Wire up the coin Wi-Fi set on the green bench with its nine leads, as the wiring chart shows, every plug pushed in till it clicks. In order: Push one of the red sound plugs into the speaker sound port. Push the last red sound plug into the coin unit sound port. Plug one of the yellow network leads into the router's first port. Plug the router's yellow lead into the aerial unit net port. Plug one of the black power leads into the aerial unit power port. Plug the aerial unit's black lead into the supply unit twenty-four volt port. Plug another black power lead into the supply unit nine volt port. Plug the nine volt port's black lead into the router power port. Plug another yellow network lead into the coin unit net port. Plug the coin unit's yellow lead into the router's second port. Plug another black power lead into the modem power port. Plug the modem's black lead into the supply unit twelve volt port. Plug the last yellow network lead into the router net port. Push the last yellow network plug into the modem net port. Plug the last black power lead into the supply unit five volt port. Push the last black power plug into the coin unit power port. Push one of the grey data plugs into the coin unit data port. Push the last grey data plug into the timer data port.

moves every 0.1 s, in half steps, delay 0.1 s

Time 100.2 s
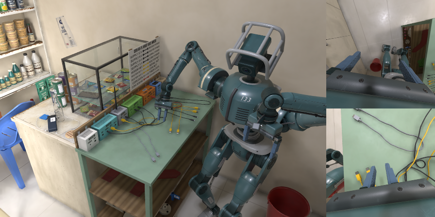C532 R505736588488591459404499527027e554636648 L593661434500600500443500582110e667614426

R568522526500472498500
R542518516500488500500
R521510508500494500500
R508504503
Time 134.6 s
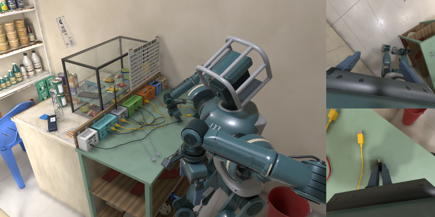C532 R534755613539591516537500407009e569656601 L523661385500600500474500597110e591615353

R488450505500494502500
R468430507500472500500
R447428509500448498500
R431444510500434498500
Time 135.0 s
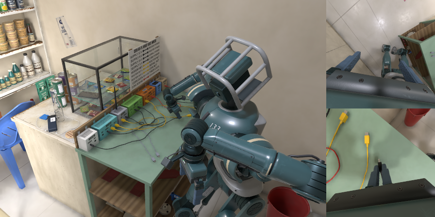C532 R529744614536591521550500413009e571652600 L523661385500600500474500597110e591615353

R425462510500430500500
R423476511500428500500e480502506
R425486510500428500500
R424494509500428500500
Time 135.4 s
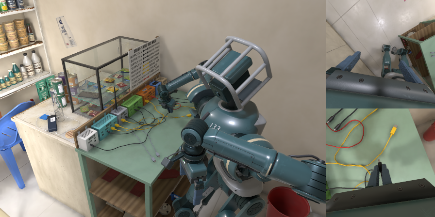C532 R515736616524591535583500444009e568651601 L523661385500600500474500597110e591614353

R428498508500428500500
R428498506500428500500
R430500506500428500500
R428502504500428502500e488504501
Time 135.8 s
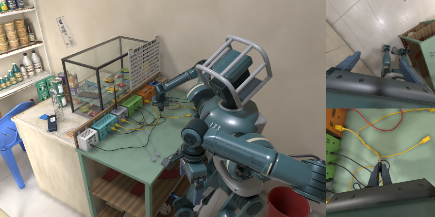C532 R499735618502591542600500495009e564650602 L523661385500600500474500597110e591614352

R426504504500428502500e486504501
R424504503500428500500e484508503
R422508503500428500500
R416514503500428500500
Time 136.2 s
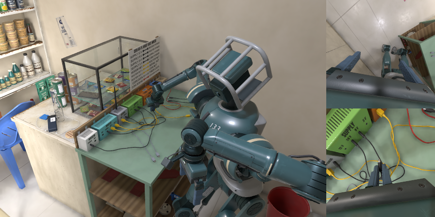C532 R483736619480591537588500547009e560651602 L523661385500600500474500597110e591614353

R414524505500430500500
R415536511500446500500
R425544516500466500500
R443536517500484500500
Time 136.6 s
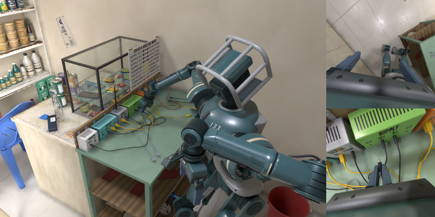C532 R463742621464590523554500584009e545655603 L523661385500600500474500597110e591614353

R461520515
R479508510500500500500
R490504505
hold
